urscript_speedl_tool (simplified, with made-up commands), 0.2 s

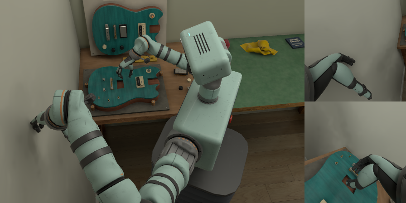R -120 1093 1097, -2 99 -15, -96 -7 -27, 29, tips 13 18 105, 18 60 105, 3 60 105. L -258 679 456, 0 100 0, 92 0 -39, 81, tips 13 10 103, 18 -89 104, 4 -90 105. Base. Camera 1223, 1 76 65, 100 -2 0

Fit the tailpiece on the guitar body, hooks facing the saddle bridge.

right: speedl(in_tool([0.063, -0.338, 0.020, -0.27, 0.15, -0.01]), a=5)
right: rq_move(162)
right: set_thumb([0.000, 0.000, 0.000])
right: set_index([0.000, 0.000, 0.000])
right: set_middle([0.000, 0.000, 0.000])
left: speedl(in_tool([0.001, 0.002, -0.001, 0.00, 0.00, 0.00]), a=5)
left: rq_move(0)
left: set_thumb([0.000, 0.000, 0.000])
left: set_index([0.000, 0.000, 0.000])
left: set_middle([0.000, 0.000, 0.000])
set_base([0.000, 0.000, 0.00])
